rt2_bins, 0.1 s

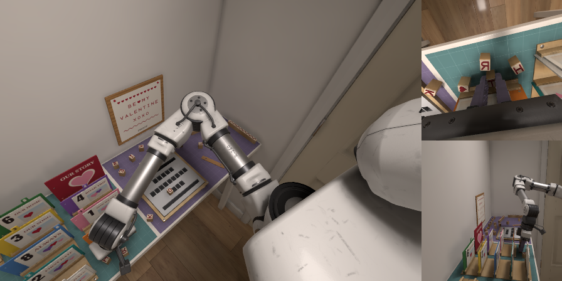R 486 350 27, 20 5 -98, -27 96 -1, 15. Base. Camera 218 287 780, 50 -43 -75, -52 -85 14

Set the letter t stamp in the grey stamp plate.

0 128 123 139 128 128 141 254 128 128 128
